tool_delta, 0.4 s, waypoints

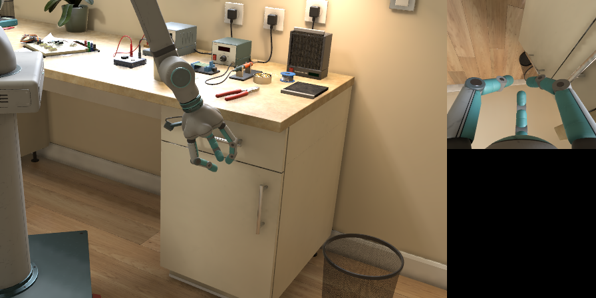R 23 615 1438, 44 89 13, 67 -42 61, 30, tips 0 -30 177, 19 11 176, -19 11 176. Camera 1267, 2 37 93, 100 -5 0

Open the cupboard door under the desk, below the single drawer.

R500532660470531488509t500501502i506504502m494504502
